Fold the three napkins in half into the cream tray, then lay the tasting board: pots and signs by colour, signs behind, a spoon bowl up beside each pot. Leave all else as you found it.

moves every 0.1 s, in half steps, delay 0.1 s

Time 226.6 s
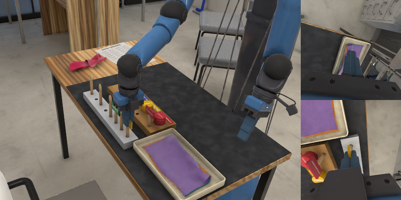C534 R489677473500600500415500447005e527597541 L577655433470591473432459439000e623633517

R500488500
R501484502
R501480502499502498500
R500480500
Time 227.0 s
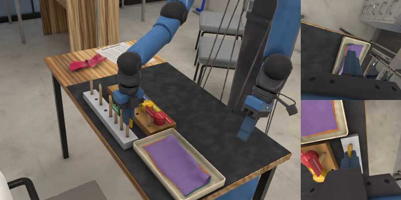C534 R489675473500600500415500447005e527599542 L577655433470591473432459439000e623633517

R500482500500500500500
R501482502
R504484502
R512486508
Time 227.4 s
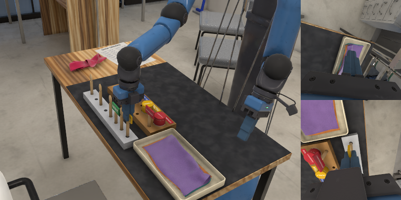C534 R490671473500600500415500447005e528600543 L577655433470591473432459439000e623633517

R520488515
R527494524
R531498532
R523500538
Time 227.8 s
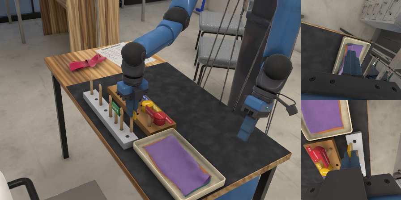C534 R494668476500600500415500447005e531606547 L577655433470591473432460439000e623633517

R511500540
R495502548
R481502559
R474500567
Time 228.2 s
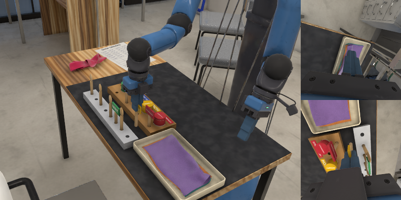C534 R496668486500600500415500447005e535614556 L578655433470591473432459439000e623633517

R474500567
R484500557
R498500545
R514500540
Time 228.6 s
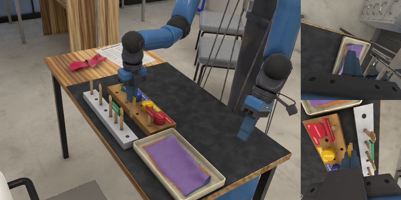C534 R491668500500600499415500447005e535620566 L577655433470591473432459439000e623633517

R524500537
R525500528
R519502518
R513506510
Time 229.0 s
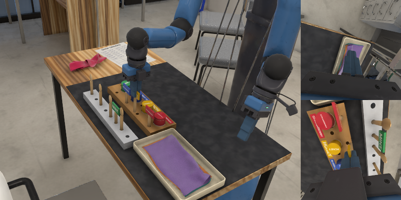C534 R495668507500600500415499447005e540625572 L577655433470591473432459439000e623633517

R508506504
R504506502
R503504500
hold
